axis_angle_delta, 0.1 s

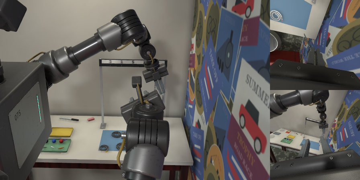R 448 77 523, -8 98 -16, 89 14 44, 35. L 557 516 351, 36 -4 -93, 93 11 36, 5. Camera 442 -674 882, -1 91 -41, 100 2 1

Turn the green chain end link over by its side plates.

right position: 1.1 4.7 -3.1; rotation: -0.13 -0.77 -0.62 4.8; gripper: 3.6
left position: -1.5 -4.3 0.6; rotation: -0.40 -0.81 -0.42 9.4; gripper: 0.0
